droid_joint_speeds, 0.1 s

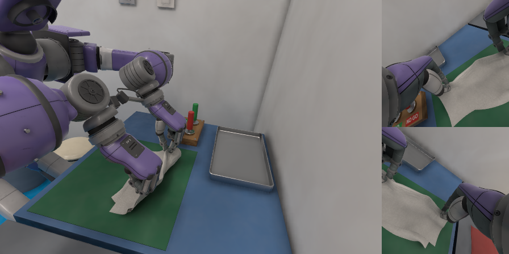R joints 128 50 -88 126 -123 84 -102, 515 -126 66, -3 0 -100, 100 -1 -3, 0, tips 16 39 124, 17 53 125, 6 45 63, -10 43 56. L joints 123 33 -83 121 54 -93 84, 516 40 66, -4 0 -100, -100 1 4, 0, tips 16 -39 124, 17 -53 125, 7 -45 63, -10 -43 56. Torso joints 244. Base. Camera 661 -401 397, -17 86 -48, 97 24 9

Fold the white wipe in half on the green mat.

[0.21, 0.00, 0.17, 0.00, 0.39, 0.18, -0.09, 1.00, 0.000, 0.000, 0.000, 0.000, 0.000, 0.000, 0.000, 0.000, 0.000, 0.000, 0.000, 0.000, 0.16, -0.01, 0.18, 0.03, 0.25, -0.17, -0.04, 1.00, 0.000, 0.000, 0.000, 0.000, 0.000, 0.000, 0.000, 0.000, 0.000, 0.000, 0.000, 0.000, 0.000, 0.000, 0.000, 0.00]
